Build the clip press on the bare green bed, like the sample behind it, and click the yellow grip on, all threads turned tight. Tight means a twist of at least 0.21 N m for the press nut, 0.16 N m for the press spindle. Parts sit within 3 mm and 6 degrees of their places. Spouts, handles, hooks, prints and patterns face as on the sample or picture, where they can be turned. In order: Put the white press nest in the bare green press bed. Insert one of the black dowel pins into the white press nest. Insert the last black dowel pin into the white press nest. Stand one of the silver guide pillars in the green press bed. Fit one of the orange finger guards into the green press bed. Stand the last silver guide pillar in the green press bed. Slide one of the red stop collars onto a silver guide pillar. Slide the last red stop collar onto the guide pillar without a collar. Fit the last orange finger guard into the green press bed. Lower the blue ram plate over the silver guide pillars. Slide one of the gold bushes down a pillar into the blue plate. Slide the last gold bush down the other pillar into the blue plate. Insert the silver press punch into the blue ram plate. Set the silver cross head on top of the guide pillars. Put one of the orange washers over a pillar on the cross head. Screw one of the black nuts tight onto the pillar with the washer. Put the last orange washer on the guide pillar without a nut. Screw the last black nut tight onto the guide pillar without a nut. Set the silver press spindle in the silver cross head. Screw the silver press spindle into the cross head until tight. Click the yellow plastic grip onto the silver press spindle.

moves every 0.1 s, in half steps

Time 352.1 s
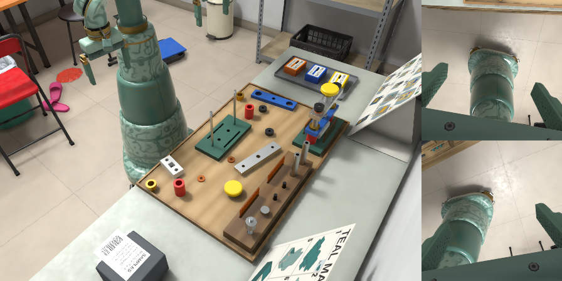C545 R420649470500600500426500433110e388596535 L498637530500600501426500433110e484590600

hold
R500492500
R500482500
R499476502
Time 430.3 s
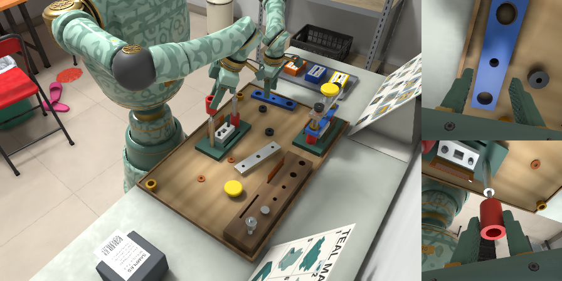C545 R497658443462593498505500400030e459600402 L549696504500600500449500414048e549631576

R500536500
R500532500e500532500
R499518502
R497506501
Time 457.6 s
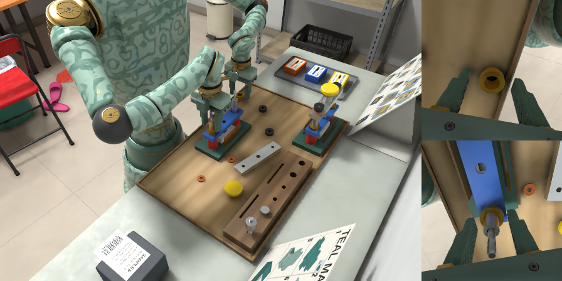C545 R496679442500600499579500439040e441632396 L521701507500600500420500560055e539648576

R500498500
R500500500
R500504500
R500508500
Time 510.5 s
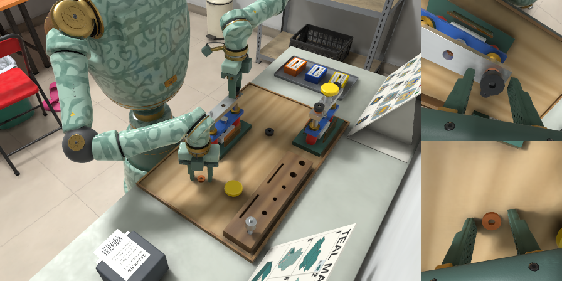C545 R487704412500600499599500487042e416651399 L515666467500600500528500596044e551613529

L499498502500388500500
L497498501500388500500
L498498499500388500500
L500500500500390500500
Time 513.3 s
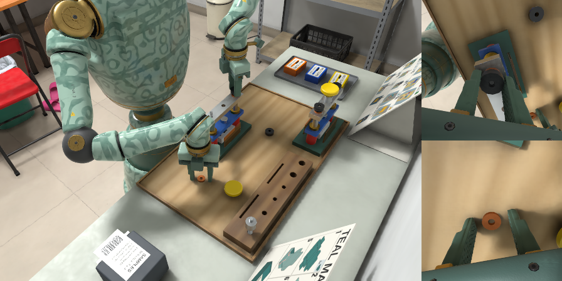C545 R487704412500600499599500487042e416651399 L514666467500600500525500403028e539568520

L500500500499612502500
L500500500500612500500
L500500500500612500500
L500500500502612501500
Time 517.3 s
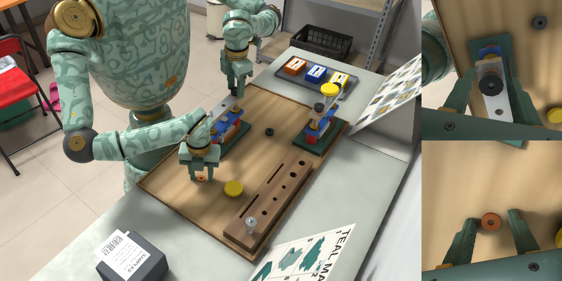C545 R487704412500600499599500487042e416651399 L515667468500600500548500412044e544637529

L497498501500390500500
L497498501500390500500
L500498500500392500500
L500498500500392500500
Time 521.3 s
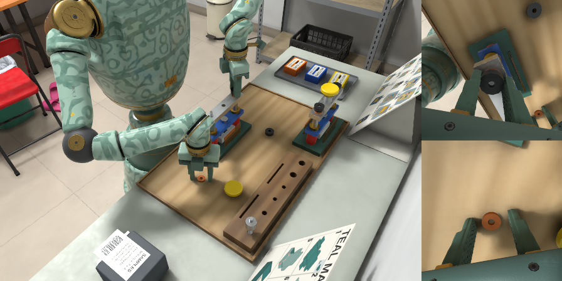C545 R487704412500600499599500487042e416651399 L515666467500600500516500401028e543574522

L500500500500614500500
L500500500500614500500
L498500499502612501500
L498500499502612501500
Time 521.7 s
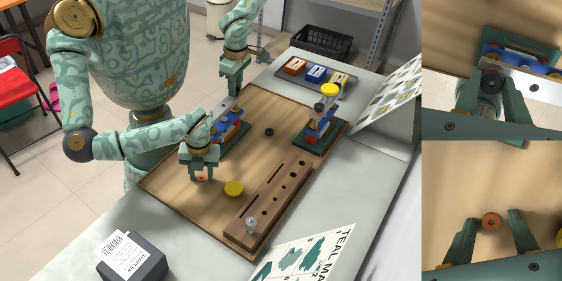C545 R487704412500600499599500487042e416651399 L515666467500600500438500421028e547583524

L498500499501612503500
L498500499499612502500
L497500498500612500500
L497500498499612502500
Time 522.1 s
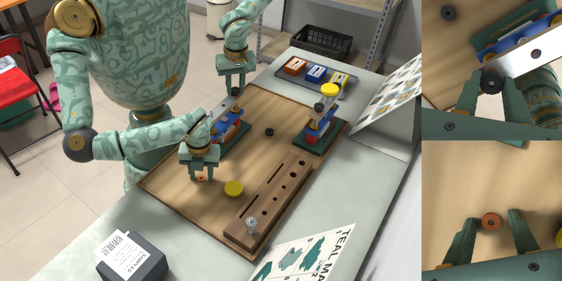C545 R487704412500600499599500487042e416651399 L515667467500600500400500492028e550590526

L497500498499612502500
L497500498501614503500
L497500498502612501500
L497500498501612503500
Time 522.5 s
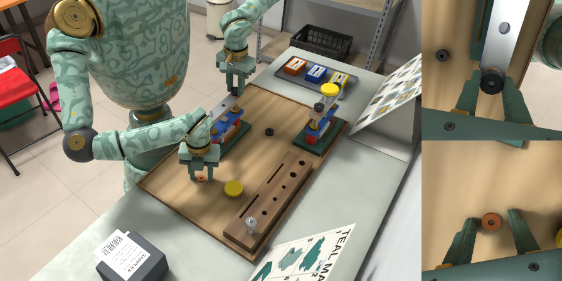C545 R487704412500600499599500487042e416651399 L515667467501600500426500568028e551597527

L497500498501612503500
L497500498499614502500
L497500498500614500500
L497500498502612501500e499542502
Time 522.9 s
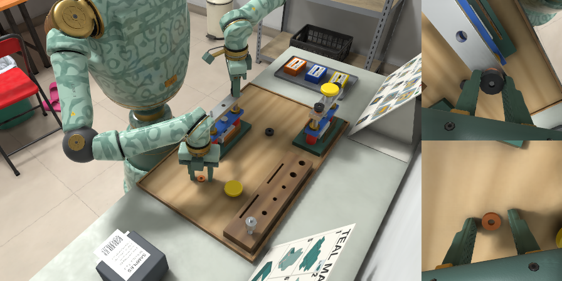C545 R487704412500600499599500487042e416651399 L515667467501600500500500600028e552604529

L497500498502612501500
L496500499502612501500
L497500501502614501500
L497500501502612501500
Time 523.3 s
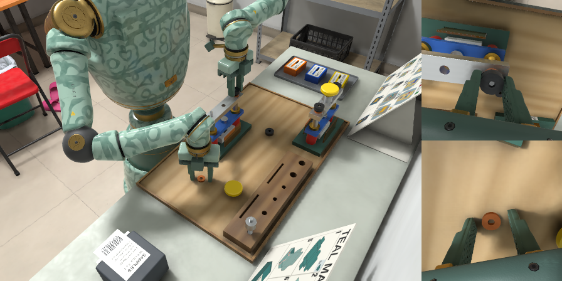C545 R487704412500600499599500487042e416651399 L515667467500600500573500568028e551612529

L497500501500612500500
L497500501500612500500
L497500501500612500500e491540499
L497500501500614500500
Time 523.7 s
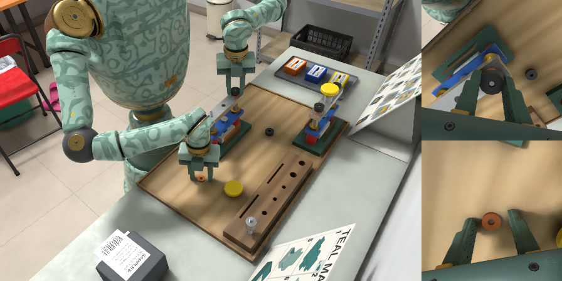C545 R487704412500600499599500487042e416651399 L515667467500600500600500493028e550620529

L498500499500614500500
L500500500500614500500
L500500500500614500500e487540498
L500502500500616500500
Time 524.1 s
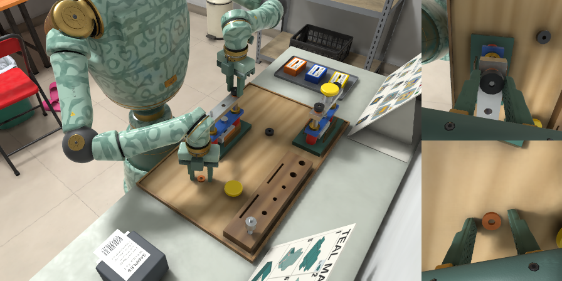C545 R487704412500600499599500487042e416651399 L514667467500600500563500423030e548627529

L499502502500612500500
L500502500500574500500
L500500500501532498500
hold
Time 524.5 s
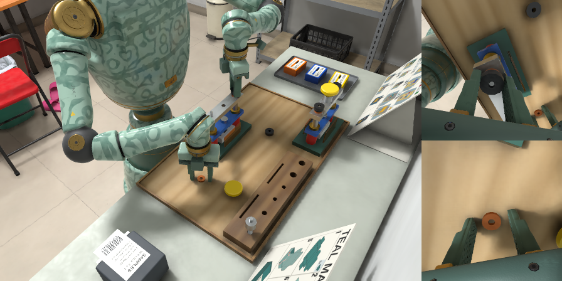C545 R487704412500600499599500487042e416651399 L514667467500600500526500403029e546632529

hold
R500500500500500500460 L500500500500502500521
R500500500500500500460
R499498502500500500460
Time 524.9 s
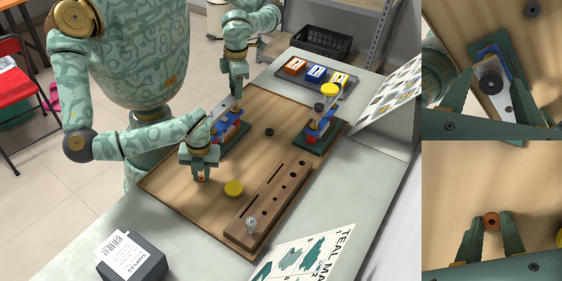C545 R487704412500600499599500487023e416651399 L515667467500600500525500403050e546632529

R499498502 L499500502
hold
hold
R500490500 L500494500500496500500
R499472502 L502484501500486500500
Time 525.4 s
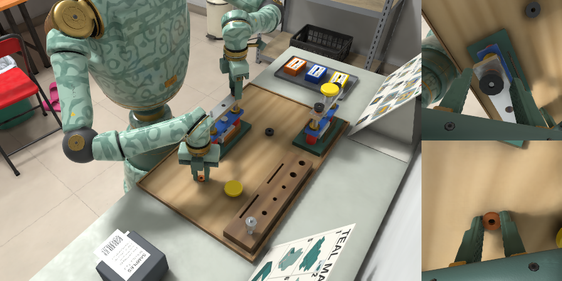C545 R487704412500600499599500487022e416651399 L515667467500600500525500403050e546632529

R498450503 L504474501500476500500
R502424508e512468479 L507464500500468500500
R504408515 L516464498500464500500
R507402526 L527472499500462500500
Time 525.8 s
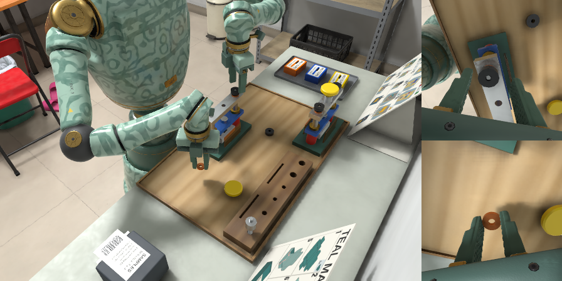C545 R487689414500600499599500487022e418644394 L517660467500600500546500411050e549624529

R509402537 L537484498500460500500e510484514
R513406549 L543498497500460500500
R515414560 L543510497500460500500
R517422572 L542518499500460500500
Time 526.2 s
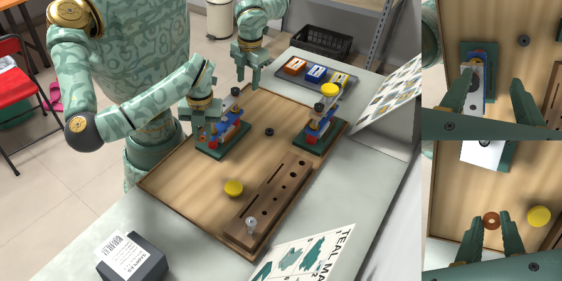C545 R490670423500600499599500487022e428631390 L525659466500600501570500428050e551621531

R521434581 L539522499498460499500
R523448585e573456520 L537524498498462499500
R522466579e565474524 L536526497500462500500
R517488562 L534526496500460500500
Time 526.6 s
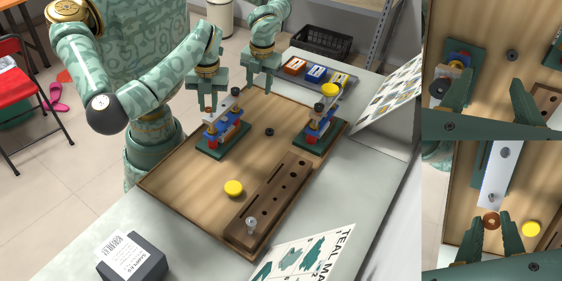C545 R495659440500600499599500487022e443621393 L533665466500600500587500451050e551623534

R509502540 L533530498498460499500
R505502518 L533530498498460499500
L531530497500460500500
L528530497500460500500
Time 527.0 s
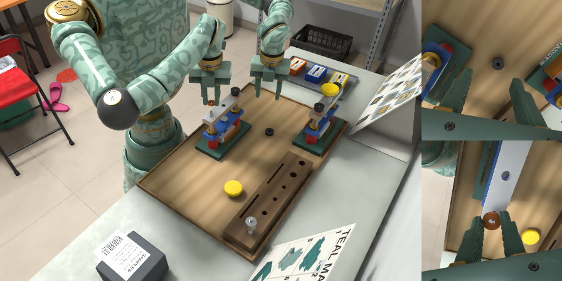C545 R496659445500600499599500487022e447621395 L541671465500600500598500479050e551626536

L528532497498462499500
L527534499498462499500
L523532498500464500500
L516528498501472498500
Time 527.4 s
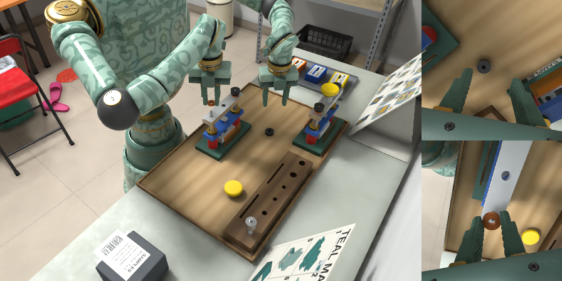C545 R496659445500600499599500487022e447621395 L546679465500600500600500508050e550629537

L508518498501482498500
L502508501500492500500
hold
hold
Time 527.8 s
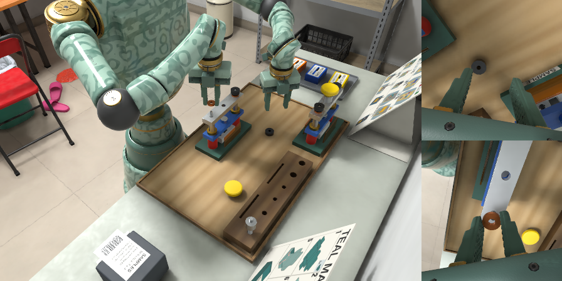C545 R496659445500600499599500487022e447621395 L548681465500600501599500516050e549630537

hold
R499506494 L498498499498456499500
R498514489 L498498499498412499500
R496518488 L500498500500392500500
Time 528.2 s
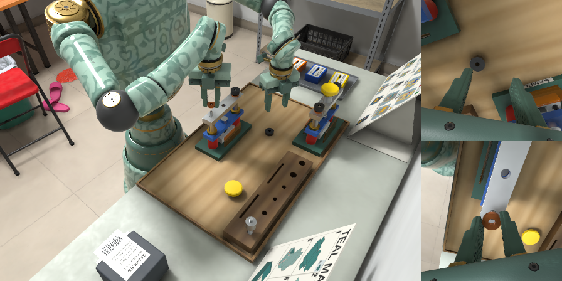C545 R496660444500600500599500487022e446622395 L547681465500600500589500545050e550629537

R498518492 L500498500500390500500e503488499
R499512497 L499500502500390500500
R500508500 L499500502500392500500
R499508502 L500498500500392500500
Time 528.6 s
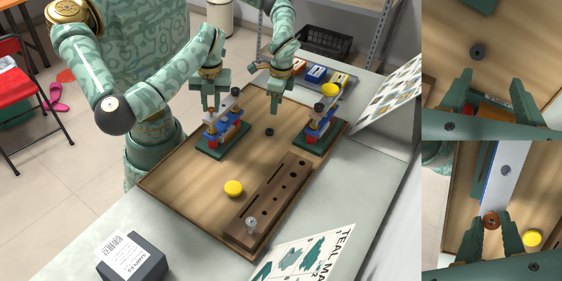C545 R496663443500600499599500487022e444625395 L547681465500600500530500596050e551626537

R497510501 L500498500500392500500
R497518501 L500498500500392500500
R500524500 L499500502500390500500
R500520500 L499498502500390500500
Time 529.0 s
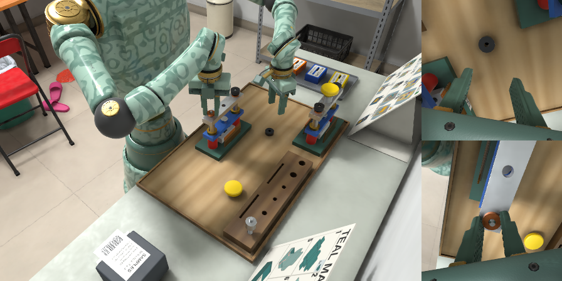C545 R496667443500600499599500487022e443628396 L548681465500600500461500592050e552622536

R500512500 L497498501500392500500
R499504502 L498498499500392500500
L499500502500390500500
L500500500500390500500
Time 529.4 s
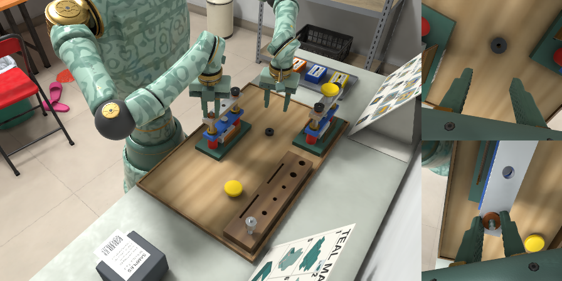C545 R496669443500600499599500487022e443629396 L547681465500600500404500527050e553618536

L500498500500392500500
L500498500500392500500
L499500502500392500500
L497500501500390500500
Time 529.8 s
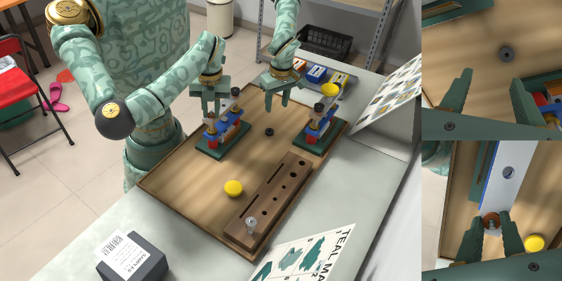C545 R496669443500600499599500487022e443629396 L548681465500600500409500459050e553613535

L498498499500398500500
L497498498500432500500
L496498495500466500500
L492510490500480500500
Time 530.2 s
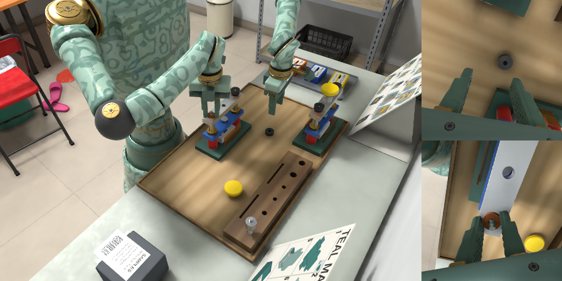C545 R496669443500600499599500487022e443629396 L547681464500600501450500413050e553611534

L490524486500478500500
L487536484500472500500
L488542485498468499500
L488544485498468499500
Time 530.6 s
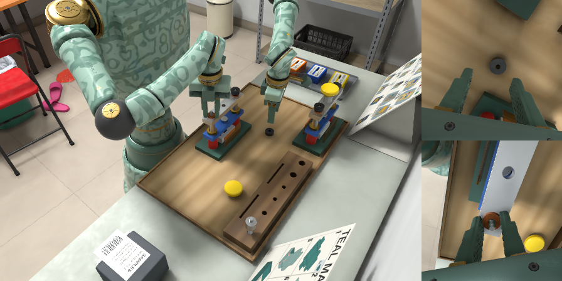C545 R496669443500600499599500487022e443629396 L545688461500600500469500405050e552614530

L489542488500470500500
L492532490500476500500
L496524495498482499500
L498512499498490499500
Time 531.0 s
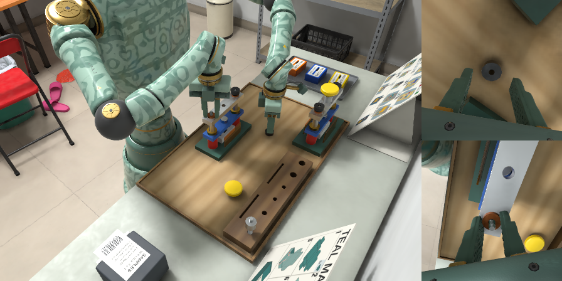C545 R496669443500600499599500487022e443629396 L543695459500600501485501401050e550618527

hold
hold
R500500500500500500527 L500516500
R500498500 L502532501
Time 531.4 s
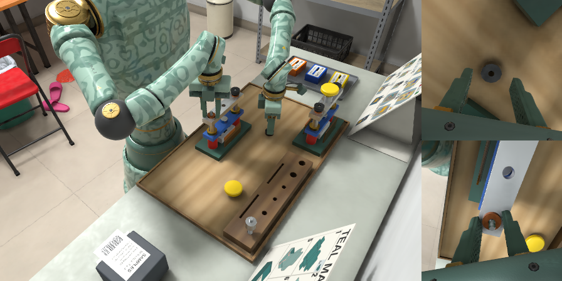C545 R496669443500600499599500487042e443629396 L543697458500600500488500401050e549619527

L501536503
R501496498 L502530501
R499486483501508498500 L499518502
R498476463503518499500e479488484
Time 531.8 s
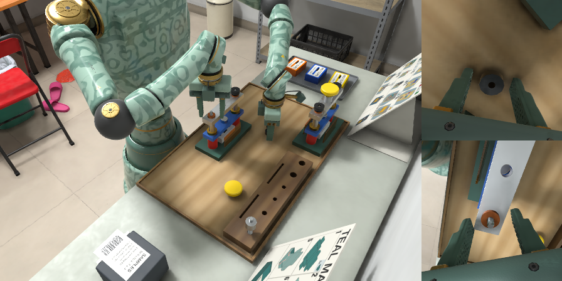C545 R496668441500600500599500485049e442628395 L544704459500600500488500401050e548623526

R503476435506526499500
R508482412506530499500 L498500499
R513490401506534499500
R516494397504536498500
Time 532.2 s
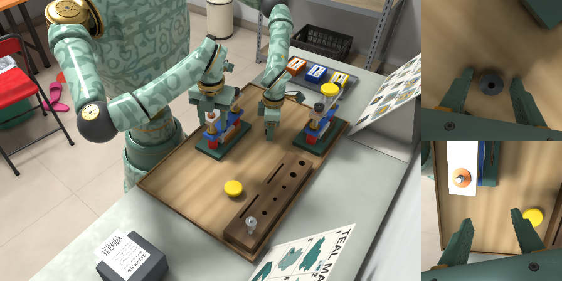C545 R498664424501600504593500465049e434626390 L544704459500600500488500401050e548623526

R520500398505536496500
R524502398505536496500e483508496
R527506398502536497500
R531508400502534497500
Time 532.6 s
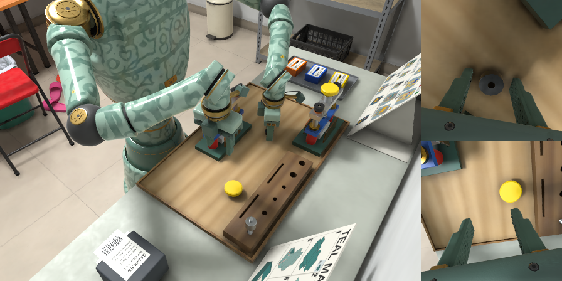C545 R503664402504600507581501441049e430626389 L544704459500600500488500401050e548623526

R534512402503534495500
R535514403502536494500
R540518404502536494500
R543522406502536494500
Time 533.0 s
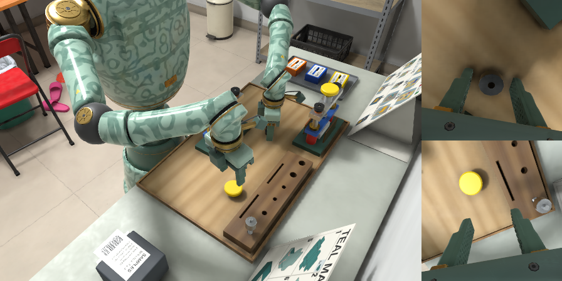C545 R510667381509599508563501422049e435626391 L544704459500600500488500401050e548623526

R546532413502534494500
R545536422500534493500
R533540443499528494500
R523538465498520496500
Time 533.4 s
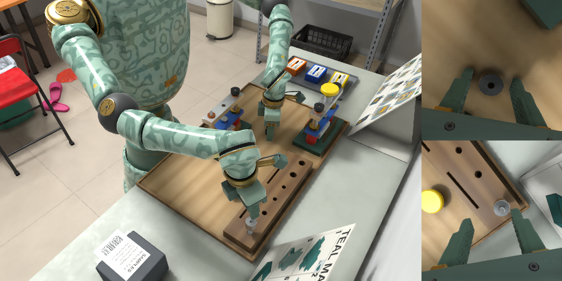C545 R518675365514599508543501410049e447624396 L544704459500600500488500401050e548623526

R513524484497510498500
R505508496497504498500
hold
hold
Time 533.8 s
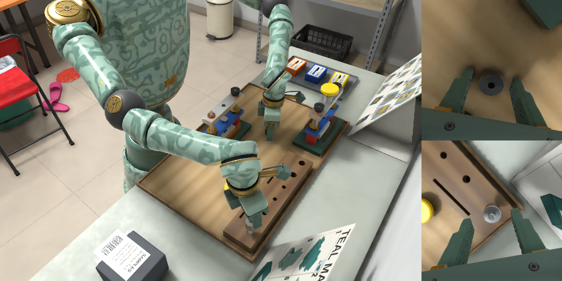C545 R519679363516599506539500408049e449624398 L544704459500600500488500401050e548623526

hold
hold
hold
R501500503 L501498503
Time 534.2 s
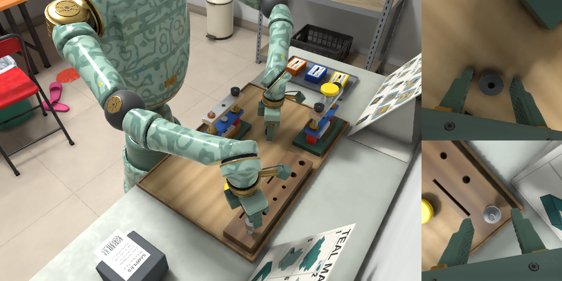C545 R520679363516599506539500408049e449624398 L544704459500600500488500401050e548623526

hold
hold
R500498500 L500500500
hold
R500508500 L500500500500500500460
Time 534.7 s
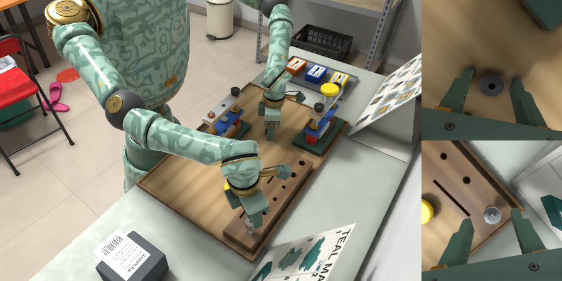C545 R520679363516599506539500408049e450624398 L544704459500600500488500401050e548623526

R499528502 L498498499500500500460
R497544501 L498498499500500500460
R497546501 L500498500500500500490
R500532500500500500500 L499490502500500500490
